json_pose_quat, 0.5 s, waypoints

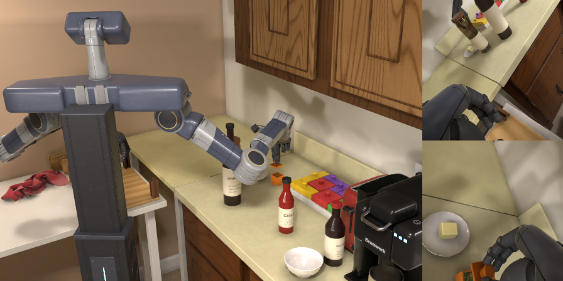R 402 -553 105, -2 0 -100, 100 2 -2, 12, tips 14 34 124, 23 62 125, 6 61 125, -10 43 56, -22 42 51. L 332 76 148, 0 0 -100, -14 99 0, 22, tips 15 -29 124, 24 -65 126, 6 -65 125, -10 -40 66, -21 -39 60. Base. Camera -1421 -503 971, 91 10 -39, 9 -99 -5
{"right": {"position": [0.402, -0.553, 0.105], "rotation": [0.008, -0.699, -0.715, 0.006], "gripper": 0.012, "thumb": [0.014, 0.034, 0.124], "index": [0.023, 0.062, 0.125], "middle": [0.006, 0.061, 0.125], "ring": [-0.010, 0.043, 0.056], "little": [-0.022, 0.042, 0.051]}, "left": {"position": [0.332, 0.076, 0.148], "rotation": [0.001, -0.071, 0.997, 0.002], "gripper": 0.022, "thumb": [0.015, -0.029, 0.124], "index": [0.024, -0.065, 0.126], "middle": [0.006, -0.065, 0.125], "ring": [-0.010, -0.040, 0.066], "little": [-0.021, -0.039, 0.060]}, "base": [0.000, 0.000, 0.000]}

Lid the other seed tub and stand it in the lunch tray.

{"right": {"position": [0.400, -0.558, 0.100], "rotation": [0.007, -0.698, -0.716, 0.007], "gripper": 0.000, "thumb": [0.015, 0.044, 0.121], "index": [0.022, 0.056, 0.123], "middle": [0.007, 0.057, 0.124], "little": [-0.021, 0.041, 0.051]}}
